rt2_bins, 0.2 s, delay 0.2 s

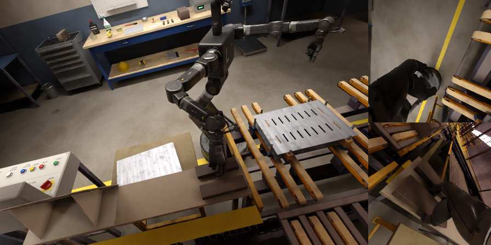R 234 -783 269, -21 -15 -97, 58 -82 0, 53, tips 15 12 124, 24 80 125, 7 80 125, -10 40 63, -21 39 57. L 594 210 304, -8 -65 -75, 9 -76 65, 28, tips 15 -25 124, 24 -68 125, 6 -69 125, -10 -40 66, -22 -39 59. Base. Camera 422 -1204 1065, -42 57 -70, 89 42 -18

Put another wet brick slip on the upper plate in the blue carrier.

0 128 128 147 128 128 128 154 128 128 128 128 128 128 128 128 128 128 129 127 127 128 127 128 128 128 128 128 128 181 128 128 128 128 128 128 128 128 128 128 128 128 128 128 128 128 128 128
